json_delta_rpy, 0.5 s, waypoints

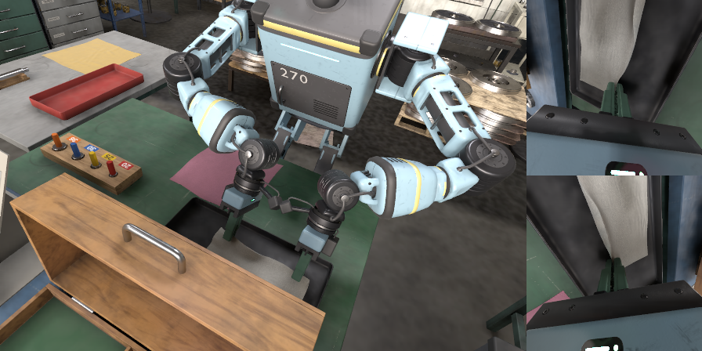R 603 35 39, 48 -3 -88, 88 -4 48, 2. L 609 218 38, 48 -3 -88, -87 3 -48, 2. Base. Camera 971 252 634, -68 -28 -68, -47 87 11

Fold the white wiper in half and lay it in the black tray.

{"right": {"position": {"x": -18.1, "y": 0.5, "z": -12.9}, "grip": 0.03}, "left": {"position": {"x": -18.1, "y": 0.7, "z": -12.8}, "rotation": {"roll": 0.0, "pitch": 0.1, "yaw": 0.1}}, "base": {"forward": -0.7, "left": 0.0, "turn_left": 0.0}}
